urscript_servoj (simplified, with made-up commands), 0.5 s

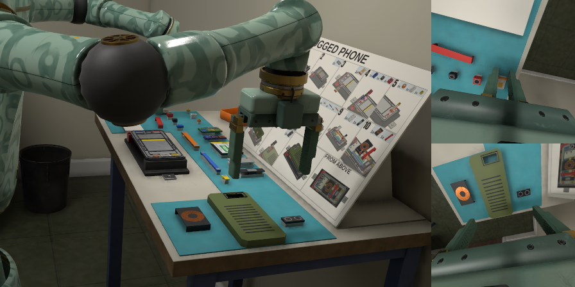R joints 113 66 -87 99 -128 122 -99, 529 -386 110, 1 0 -100, 100 1 1, 110. L joints 103 54 -92 110 119 -105 90, 513 255 16, 1 0 -100, -1 100 0, 19. Torso joints 181. Base. Camera 167 -1055 403, 35 88 -33, 94 -34 10
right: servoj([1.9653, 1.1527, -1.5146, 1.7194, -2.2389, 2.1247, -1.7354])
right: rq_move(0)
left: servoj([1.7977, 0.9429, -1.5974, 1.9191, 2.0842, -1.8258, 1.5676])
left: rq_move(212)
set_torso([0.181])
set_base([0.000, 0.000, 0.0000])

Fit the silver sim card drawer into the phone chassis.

left: servoj([1.8908, 0.9065, -1.6098, 1.9927, 2.1816, -1.8793, 1.7004])
left: rq_move(255)
set_base([0.000, 0.000, -0.0003])
